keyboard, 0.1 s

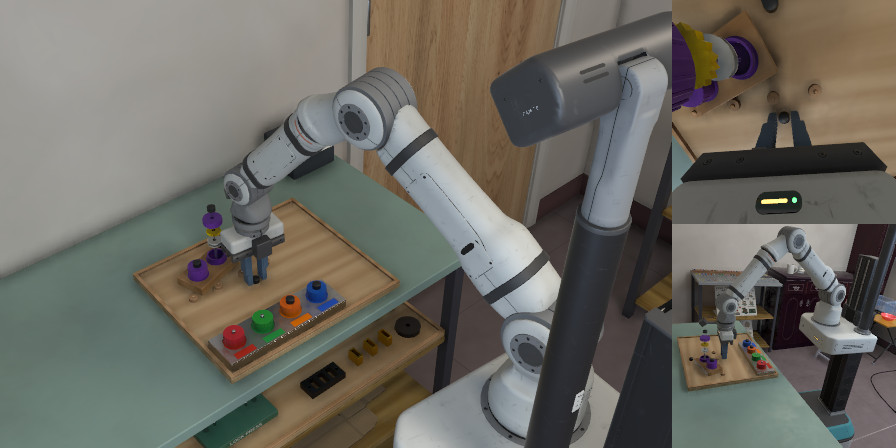R -150 1134 1251, 0 100 0, 83 0 56, 19. Base. Camera 1161, 0 63 78, 100 0 0

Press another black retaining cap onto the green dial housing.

> x19
